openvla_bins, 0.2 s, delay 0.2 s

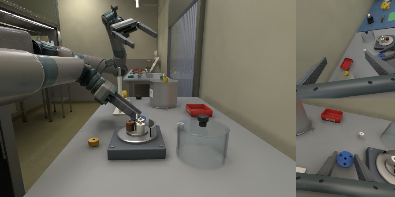R -37 62 627, 75 61 24, 12 22 -97, 55. L -18 -263 767, 68 56 -46, -73 49 -48, 128. Base. Camera 1088, 0 -97 -22

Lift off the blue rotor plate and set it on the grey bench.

128 129 129 128 128 128 142 128 128 128 128 128 128 255 128 128 128
